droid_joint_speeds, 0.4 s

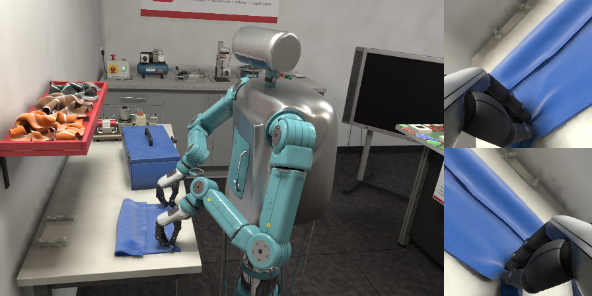R joints 38 42 -80 130 3 -88 83, 347 -135 28, 2 0 -100, 100 -1 2, 0, tips 14 38 125, 20 52 126, 4 51 125. L joints 14 23 -54 123 -9 -88 56, 360 87 17, 2 0 -100, -100 1 -2, 2, tips 15 -35 125, 21 -52 126, 4 -51 125. Torso joints 387. Base. Camera 441 1133 768, -21 -91 -37, -98 20 6

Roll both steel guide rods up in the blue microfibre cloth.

[0.00, 0.00, 0.00, 0.01, 0.00, -0.01, 0.00, 1.00, 0.003, 0.011, -0.008, -0.001, -0.008, -0.005, 0.001, -0.003, -0.003, 0.01, 0.00, 0.01, 0.02, 0.01, -0.02, -0.01, 1.00, 0.005, -0.036, -0.013, -0.001, 0.013, -0.008, 0.003, 0.016, -0.004, 0.000, 0.000, 0.000, 0.000]
